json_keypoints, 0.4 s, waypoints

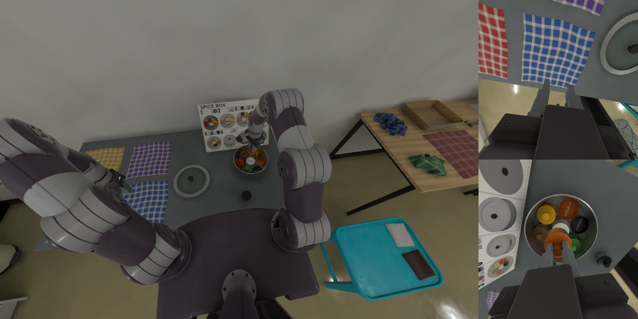R 507 -173 963, 1 1 -100, -87 -49 -2, 18. L 348 444 1009, -1 0 -100, 0 -100 0, 33. Base. Head -10 58. Camera 11 -11 1674, 52 -9 -85, -17 -99 0
{"right": {"points": [505.5, -173.9, 1082.9, 523.6, -163.2, 963.3, 490.7, -181.9, 962.6]}, "left": {"points": [348.4, 444.1, 1129.2, 347.4, 417.2, 1009.3, 347.6, 469.9, 1009.0]}, "base": [0.0, 0.0, 0.000], "head": [-0.173, 1.012]}

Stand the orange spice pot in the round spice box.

{"right": {"points": [495.6, -231.4, 1062.9, 511.5, -226.3, 943.1, 482.2, -236.9, 942.8]}, "left": {"points": [348.6, 443.5, 1129.3, 347.6, 416.8, 1009.4, 347.8, 469.5, 1009.2]}, "base": [0.2, -0.3, 0.000]}
